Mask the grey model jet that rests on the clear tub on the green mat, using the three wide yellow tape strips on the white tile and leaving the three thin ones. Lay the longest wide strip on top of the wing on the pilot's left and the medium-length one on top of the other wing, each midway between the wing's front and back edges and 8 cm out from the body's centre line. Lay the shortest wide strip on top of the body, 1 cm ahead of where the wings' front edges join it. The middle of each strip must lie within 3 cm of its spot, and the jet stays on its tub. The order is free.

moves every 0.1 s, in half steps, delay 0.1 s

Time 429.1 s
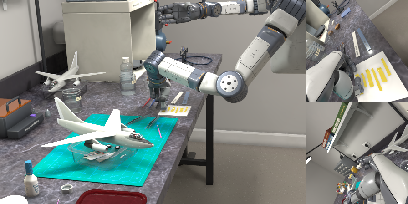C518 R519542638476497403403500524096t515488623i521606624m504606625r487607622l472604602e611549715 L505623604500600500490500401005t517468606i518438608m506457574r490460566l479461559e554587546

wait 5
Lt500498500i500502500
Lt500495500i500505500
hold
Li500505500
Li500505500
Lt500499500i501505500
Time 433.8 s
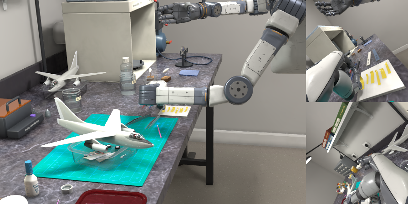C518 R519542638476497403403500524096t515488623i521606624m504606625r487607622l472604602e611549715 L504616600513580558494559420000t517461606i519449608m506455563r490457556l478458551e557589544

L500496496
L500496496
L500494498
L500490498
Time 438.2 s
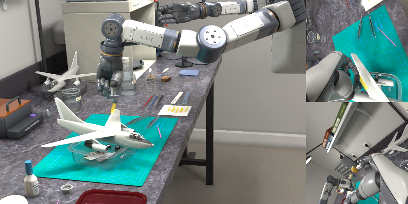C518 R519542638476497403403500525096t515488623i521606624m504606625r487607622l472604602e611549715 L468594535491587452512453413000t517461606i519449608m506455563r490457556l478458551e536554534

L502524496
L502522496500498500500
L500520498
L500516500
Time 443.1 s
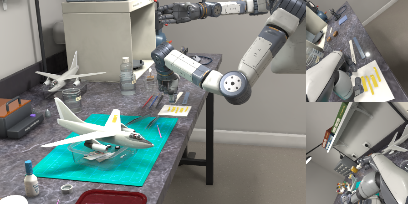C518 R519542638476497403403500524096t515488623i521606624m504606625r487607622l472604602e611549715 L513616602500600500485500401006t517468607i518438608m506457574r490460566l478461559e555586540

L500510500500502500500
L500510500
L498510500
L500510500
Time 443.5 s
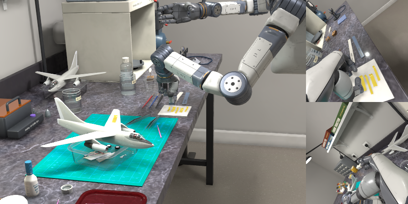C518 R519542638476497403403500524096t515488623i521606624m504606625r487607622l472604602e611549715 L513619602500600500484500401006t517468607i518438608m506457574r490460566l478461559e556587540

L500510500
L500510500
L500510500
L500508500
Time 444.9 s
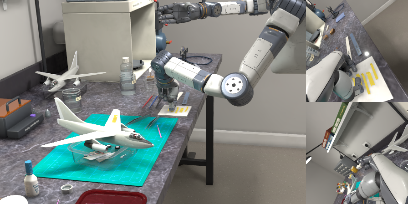C518 R519542638476497403403500524096t515488623i521606624m504606625r487607622l472604602e611549715 L512623603500600500484500401006t517468606i518438608m506457574r490460566l478461559e556588540

hold
Lt501500500
Lt500495500i500505500
hold
Li501505500
Li501505500
Lt500499500i500505500
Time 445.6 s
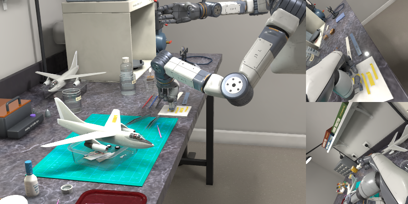C518 R519542638476497403403500524096t515488623i521606624m504606625r487607622l472604602e611549715 L512623603500600500484500401000t517464606i519443608m507457574r490460566l478461559e556588540

Lt500504500i500505500
Lt500502499i500501499m500500499
L500500498t501499498i501502498m500500497r500499498l501500499
Lt501496498i501502498r500500497l501500497
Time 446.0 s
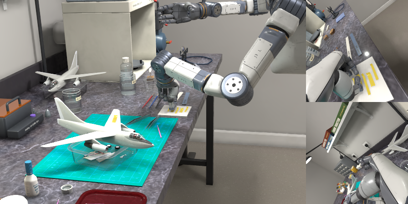C518 R519542638476497403403500524096t515488623i521606624m504606625r487607622l472604602e611549715 L512623602500600500484500401000t517465606i519447607m507457573r490460565l479461559e556588540

Lt501495498i501503498m500500497r500500497
Lt500497499i500502499m500500497r500500497l501500497
Lt500498500m500500497r500500497l500500498
L500498500m500500497r500500497l500500498
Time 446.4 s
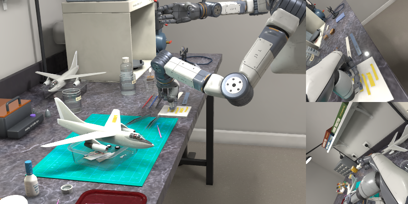C518 R519542638476497403403500524096t515488623i521606624m504606625r487607622l472604602e611549715 L512623602500600500484500401000t518462605i520448606m507456569r490460561l479460555e556588540

L500496498t500498500i500502500m500500497r500499498l500499498
L500494498m500500497
L498494496t500497499i500504499r499499498l500499499
L498494496506500498500t500496499m500499498l500499498
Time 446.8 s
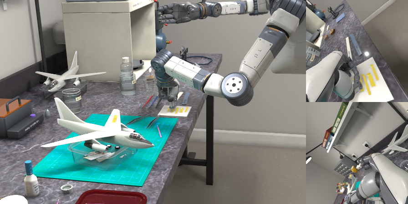C518 R519542638476497403403500524096t515488623i521606624m504606625r487607622l472604602e611549715 L512622602500600500484500401000t518462605i519449607m507456566r490459559l479459553e556587540

L498494494516500496500i501504498m500499498r500499498
L498494492524500494500m500499498r500499498
L498494492530500492500
L498496492530500492500t501496498i501505497m500500499r500499499
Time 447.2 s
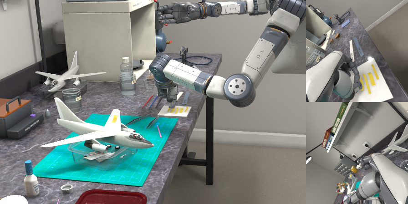C518 R519542638476497403403500524096t515488623i521606624m504606625r487607622l472604602e611549715 L512620601505599516484517403000t518461606i520449608m507455564r490458557l478459552e559588538

L498496494524500494500l500499499
L498496494518500494500
L498496494516500496500
L498496494514500496500
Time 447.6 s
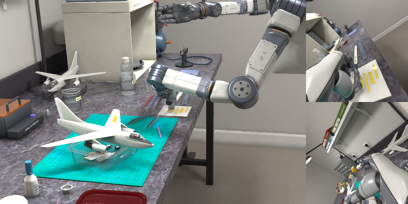C518 R519542638476497403403500524096t515488623i521606624m504606625r487607622l472604602e611549715 L512619600508595530485531406000t518461606i520450607m507455563r490458556l478458551e560589537

L498496494512500496500i500504498
L498498494510500496500
L498498494510500498500
L498498494512500498500
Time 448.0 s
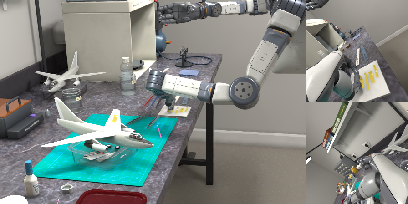C518 R519542638476497403403500524096t515488623i521606624m504606625r487607622l472604602e611549715 L512618599511591540486541410000t518461606i519450608m507455563r490457556l478458551e561590537

L498496494514500496500
L498494496514500496500
L500494496508500496500
L500492498504500498500
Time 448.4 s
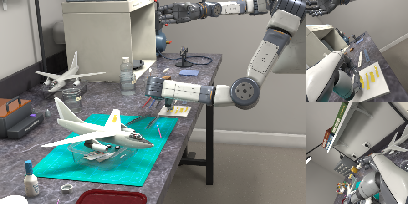C518 R519542638476497403403500524096t515488623i521606624m504606625r487607622l472604602e611549715 L512617599513587548487549414000t518461606i519450608m507455563r490457556l478458551e562590538

L500486500
L500480500496500500500
L500478500488500502500
L500480500488500504500
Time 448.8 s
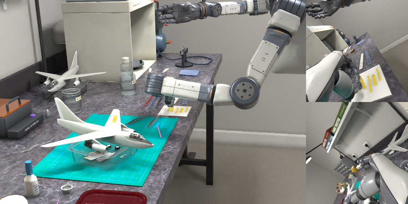C518 R519542638476497403403500524096t515488623i521606624m504606625r487607622l472604602e611549715 L512614598513588546487548413000t518461606i519450608m507455563r490457556l478458551e561590537

L500484500
L500490500498500500500
hold
hold
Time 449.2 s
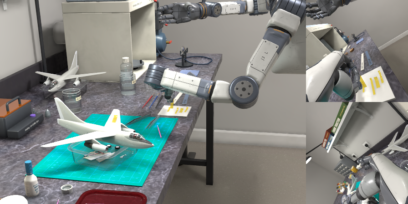C518 R519542638476497403403500524096t515488623i521606624m504606625r487607622l472604602e611549715 L511611598512590542487543411000t518461606i519450608m507455563r490457556l478458551e560589536

L500500500
hold
L498490496
L492474486500498502500
L486460474498490504500
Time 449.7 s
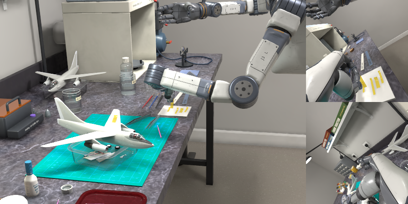C518 R519542638476497403403500524096t515488623i521606624m504606625r487607622l472604602e611549715 L511609598512590542487543411000t518461606i519450608m507455563r490457556l478458551e560588535

L480454464494478510500
L478456460490470514500
L478462458490468514500
L478470458490468516500
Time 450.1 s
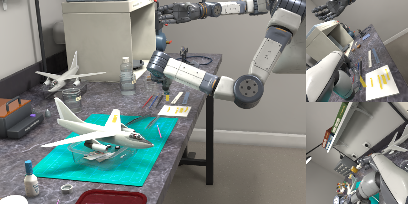C518 R519542638476497403403500524096t515488623i521606624m504606625r487607622l472604602e611549715 L506600590497592538499538408000t518461606i519450608m507455563r490457556l478458551e563586527

L478474460490466516500
L480478462492466516500
L480480460492466516500
L478484462492466514500
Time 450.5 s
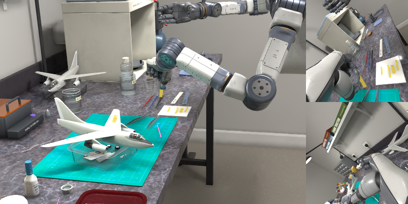C518 R519542638476497403403500524096t515488623i521606624m504606625r487607622l472604602e611549715 L501595582479593530516533407000t518461606i519450608m507455563r490457556l478458551e568585522

L478484462492466514500
L478486462494466514500
L478488460494464514500
L476490458496464514500
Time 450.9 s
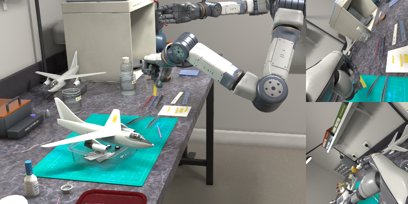C518 R519542638476497403403500524096t515488623i521606624m504606625r487607622l472604602e611549715 L496591573463591517536531412000t518461606i519450608m507455563r490457556l478458551e574585518

L474490458498464512500e522516508
L474490456500462510500
L472490454502462510500
L472492452506464508500
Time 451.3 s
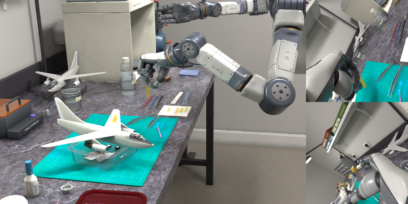C518 R519542638476497403403500524096t515488623i521606624m504606625r487607622l472604602e611549715 L490589563452588504556534425000t518461606i519450608m507455563r490457556l478458551e578587519

L468492450510464504500
L468494450512464502500
L468494448512464504500
L468496448514464504500
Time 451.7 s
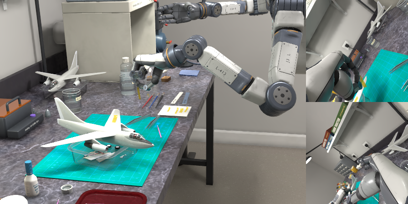C518 R519542638476497403403500524096t515488623i521606624m504606625r487607622l472604602e611549715 L483587550448586496574542448000t518461606i519450608m507455563r490457556l478458551e579591524

L466496446514464502500
L464496446514466500500
L464498444516466496500
L464498444518466494500
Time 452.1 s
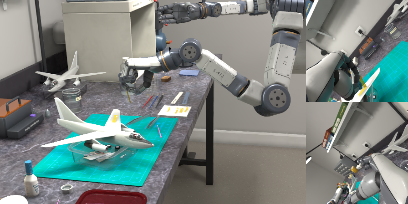C518 R519542638475497403403500525096t515488623i521606624m504606625r487607622l472604602e611549715 L476586540449585492583547471000t518461606i519450608m507455563r490457556l478458551e576592527

L464498444516468492500
L464500444514468488500
L462500442514466486500
L462502442512468486500
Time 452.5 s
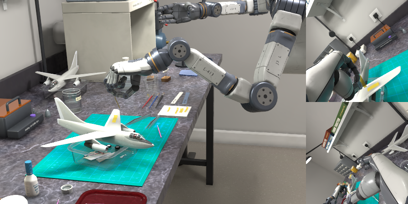C518 R519542638475497403403500525096t515488623i521606624m504606625r487607622l472604602e611549715 L468586525458590492591542502000t518461606i519450608m507455563r490457556l478458551e565589531

L460504440510468484500
L458506440508468482500
L454508436506466480500
L456512436502468482500
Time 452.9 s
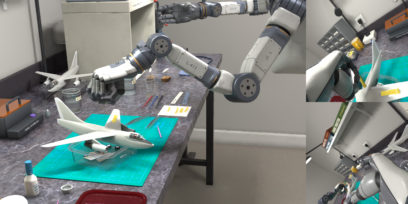C518 R519542638475497403403500525096t515488623i521606624m504606625r487607622l472604602e611549715 L459587512472596491592529528000t518461606i519450608m507455563r490457556l478458551e552579532

L458514436500472486500
L464516444500480490500
L474514458
L484510476498498500500
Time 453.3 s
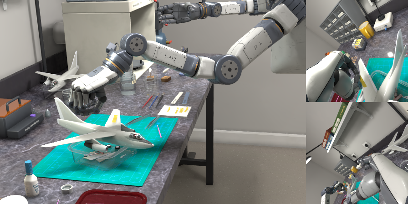C518 R519542638475497403403500525096t515488623i521606624m504606625r487607622l472604602e611549715 L452591499484598490587519545000t518461606i519450608m507455563r490457556l478458551e543567532

L494504488
L498502496
hold
hold
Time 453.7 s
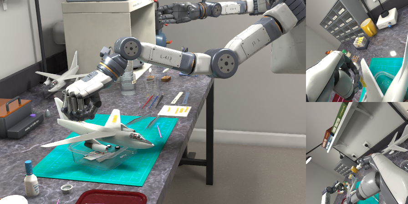C518 R519542638475497403403500525096t515488623i521606624m504606625r487607622l472604602e611549715 L450592497484598489587519545000t518461606i519450608m507455563r490457556l478458551e542566532

L500510504
L502520504500498500500
L502522502
L500518500
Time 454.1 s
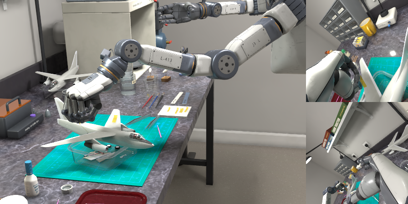C518 R519542638476497403403500524096t515488623i521606624m504606625r487607622l472604602e611549715 L451594497484598488587519546000t518461606i519450608m507455563r490457556l478458551e543568532

L496514500
L492514498
L492512496
L494510496
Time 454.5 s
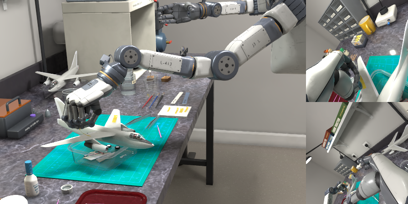C518 R519542638476497403403500524096t515488623i521606624m504606625r487607622l472604602e611549715 L450598497484598488587519546000t518461606i519450608m507455563r490457556l478458551e542567533

L494508498
L494508498
L496508498
L496510498
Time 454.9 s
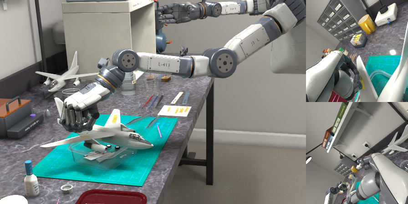C518 R519542638476497403403500524096t515488623i521606624m504606625r487607622l472604602e611549715 L448599496484598489587519546000t518461606i519450608m507455563r490457556l478458551e541566533

L496510500
L498508500
L500504500
L500502500
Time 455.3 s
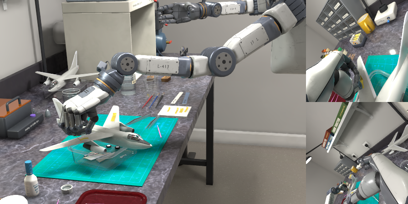C518 R519542638476497403403500525096t515488623i521606624m504606625r487607622l472604602e611549715 L448601496484598489587519546000t518461606i519450608m507455563r490457556l478458551e541565533

hold
hold
hold
L500498500t500497499i500503498
L500496500t500499500i500501500
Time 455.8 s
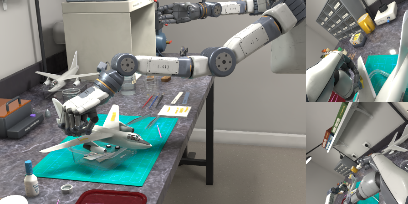C518 R519542638476497403403500524096t515488623i521606624m504606625r487607622l472604602e611549715 L448601496484598488587519546000t518461606i519450608m507455563r490457556l478458551e541565533

L500494500t500502500i500499500
L500492500t500504500i499496500
L500490500t500507500i499491500m500500501r500500501l500501501
L500486500i499489500m500500502r500501502l500502503
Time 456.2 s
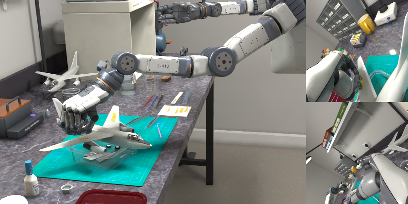C518 R519542638476497403403500524096t515488623i521606624m504606625r487607622l472604602e611549715 L448600496484598488587519546000t518464606i519447608m507455563r490457556l478458551e541565533

L506482508t500503500m500501507r500502506l501503504
L512480518m500502508r500501505l500501504
L524476534500504500500m499501507
L536468550498510504500m499500504r500500502l500500502
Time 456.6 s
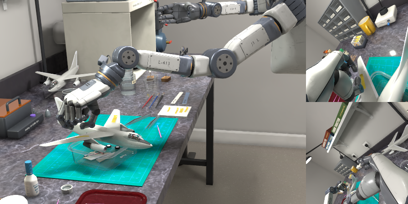C518 R519542638476497403403500524096t515488623i521606624m504606625r487607622l472604602e611549715 L449597498484598488587520546005t517468606i518438608m507457569r490459561l478460555e542567533

L548468564496520508500m500499503r500500502
L552474568494528512500l501500502
L550482564494532512500r500500502
L548488562492534514500l500500502
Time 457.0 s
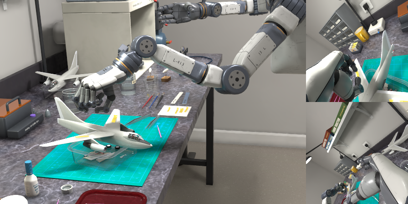C518 R519542638476497403403500524096t515488623i521606624m504606625r487607622l472604602e611549715 L459589512475596487591528530006t517468606i518438608m506456574r490459564l479460557e555582532

L542492556490534514500r500500502e554540496
L540494552490534514500r500501501
L538496552490534512500
L538496550490532512500l501501501
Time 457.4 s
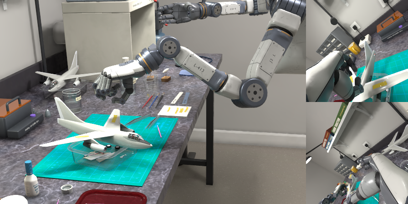C518 R519542638476497403403500524096t515488623i521606624m504606625r487607622l472604602e611549715 L468587525461591488592539504006t517468606i518438608m507456574r490460566l478460559e567590531

L538498550488532510500
L538500550488534510500
L536500548488534508500
L536502548488534506500
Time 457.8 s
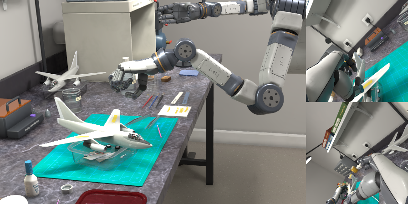C518 R519542638476497403403500524096t515488623i521606624m504606625r487607622l472604602e611549715 L476587536452587490586545478006t517468606i518438608m507456574r490460566l479461560e576592527

L536504550486536502500
L536504548486536500500
L534504546488534498500
L534504548488534496500
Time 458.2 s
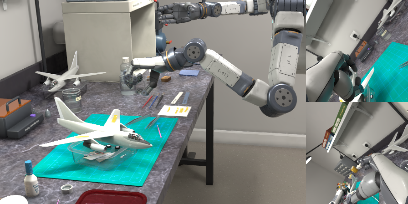C518 R519542638476497403403500524096t515488623i521606624m504606625r487607622l472604602e611549715 L483587547448585494576543452006t517468606i518438608m507456574r490460566l479461560e582590522

L534506548488534496500
L534508548488536496500e504488484
L534510548488536496500
L532510546488534494500
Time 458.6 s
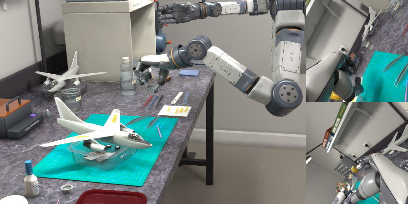C518 R519542638476497403403500524096t515488623i521606624m504606625r487607622l472604602e611549715 L490589556449586498564536432006t517468606i518438608m507456574r490460566l479461560e583588519

L532512546490534490500
L530510544490532486500
L530514546490534484500
L528514546492534484500
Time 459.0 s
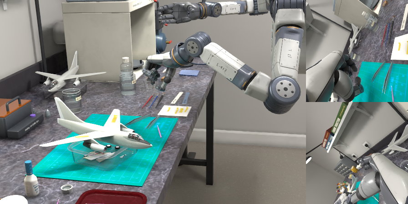C518 R519542638476497403403500525096t515488623i521606624m504606625r487607622l472604602e611549715 L498591568457590503544524414006t517468606i518438608m507456574r490460566l479461560e578583515

L528516544492532482500
L528518544492530482500
L528520544492530480500
L528522546492530480500
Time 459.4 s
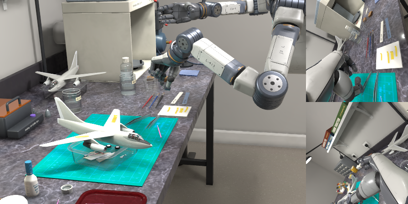C518 R519542638475497403403500525096t515488623i521606624m504606625r487607622l472604602e611549715 L504595576469595505527514405006t517468606i518438608m507456574r490460566l479461560e572581515

L528526546492530478500
L528530546492530478500
L530536548492530480500
L532544550492528480500
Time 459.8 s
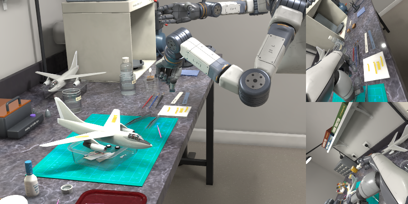C518 R519542638475497403403500525096t515488623i521606624m504606625r487607622l472604602e611549715 L510601586485599504507505400006t517468606i518438608m507456574r490460566l479461560e563581521

L530550548494524482500
L526552544496520486500
L520544530
L514532520498502498500
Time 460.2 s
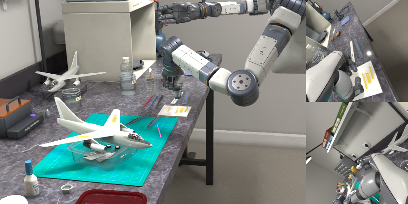C518 R519542638475497403403500525096t515488623i521606624m504606625r487607622l472604602e611549715 L517612596499600501489500401006t517468606i518438608m507456574r490460566l479461560e558584530

L508518510
hold
hold
hold
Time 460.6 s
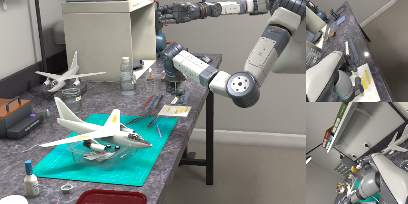C518 R519542638476497403403500524096t515488623i521606624m504606625r487607622l472604602e611549715 L519616599500600500488500401006t517468606i518438608m507456574r490460566l479461560e559585532

L500502498
L500506498
L500510498
L500510498500502500500
L500510496
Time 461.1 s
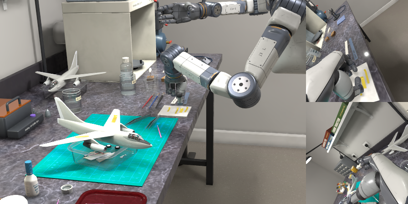C518 R519542638476497403403500524096t515488623i521606624m504606625r487607622l472604602e611549715 L519618598500600500487500401006t517468606i518438608m507456574r490460566l479461560e560586532

L500510498
L500510498
L500510500
L500510500
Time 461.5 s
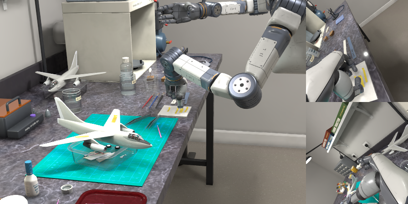C518 R519542638476497403403500524096t515488623i521606624m504606625r487607622l472604602e611549715 L519620598500600500487500401006t517468606i518438608m507456574r490460566l479461560e560586531

L500510500
L500508500
L500506500
L500506500
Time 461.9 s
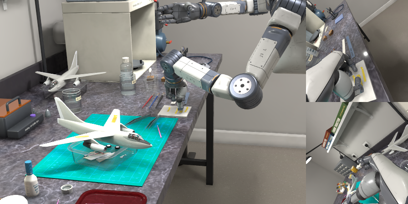C518 R519542638476497403403500524096t515488623i521606624m504606625r487607622l472604602e611549715 L519622598500600500487500401006t517468606i518438608m507456574r490460566l479461560e561586532

L500506500
L500506500
L500506500
L500506500
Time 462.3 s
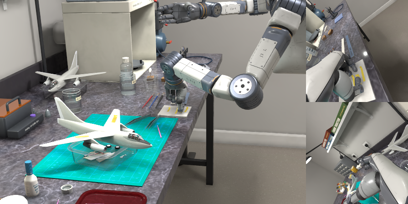C518 R519542638476497403403500524096t515488623i521606624m504606625r487607622l472604602e611549715 L519623598500600500487500401006t517468606i518438608m507456574r490460566l479461560e561587532

L500500500
Lt500500501i499500501
hold
hold
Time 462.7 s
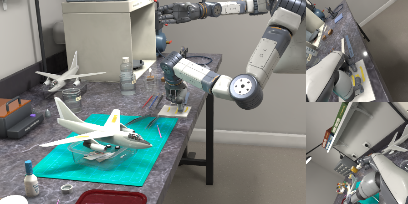C518 R519542638476497403403500524096t515488623i521606624m504606625r487607622l472604602e611549715 L519623598500600500487500401006t517468606i518438608m507456574r490460566l479461560e561587532

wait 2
Lt500499500i500502500
Lt500496500i501505500
hold
Lt500496500i501505500
